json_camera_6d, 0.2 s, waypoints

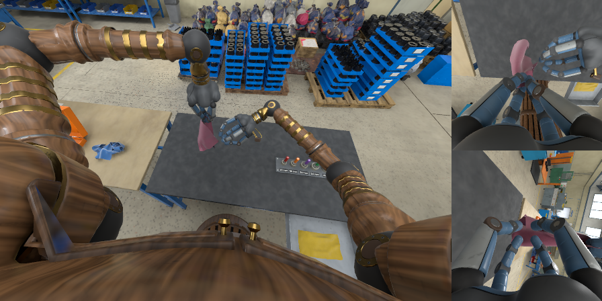R -7 -65 802, -84 51 18, -54 -78 -30, 32, tips 0 -26 179, 26 0 179, 0 26 179, -26 0 179. L -84 -150 671, 0 51 86, 76 -56 33, 0, tips 0 6 182, 13 1 184, 0 -11 184, -12 -4 181. Base. Camera 1742, 0 -50 -86
{"right": {"position": [-0.007, -0.065, 0.802], "rotation": [0.010, 0.347, -0.938, -0.545, -0.784, -0.297], "gripper": 0.032, "thumb": [0.000, -0.026, 0.179], "index": [0.026, 0.000, 0.179], "middle": [0.000, 0.026, 0.179], "ring": [-0.026, 0.000, 0.179]}, "left": {"position": [-0.084, -0.150, 0.671], "rotation": [-0.649, -0.655, 0.386, 0.761, -0.560, 0.328], "gripper": 0.000, "thumb": [0.000, 0.006, 0.182], "index": [0.013, 0.001, 0.184], "middle": [0.000, -0.011, 0.184], "ring": [-0.012, -0.004, 0.181]}, "base": [0.000, 0.000, 0.000]}

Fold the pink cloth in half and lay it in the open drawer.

{"right": {"position": [-0.010, -0.063, 0.803], "rotation": [0.005, 0.350, -0.937, -0.541, -0.787, -0.297], "gripper": 0.034, "thumb": [0.000, -0.026, 0.179], "index": [0.026, 0.000, 0.179], "middle": [0.000, 0.026, 0.179], "ring": [-0.026, 0.000, 0.179]}, "left": {"position": [-0.083, -0.149, 0.671], "rotation": [-0.655, -0.652, 0.383, 0.756, -0.565, 0.331], "gripper": 0.000, "thumb": [0.000, -0.015, 0.171], "index": [-0.019, 0.000, 0.164], "middle": [0.000, 0.020, 0.165], "ring": [0.014, 0.000, 0.165]}, "base": [0.000, 0.000, 0.000]}
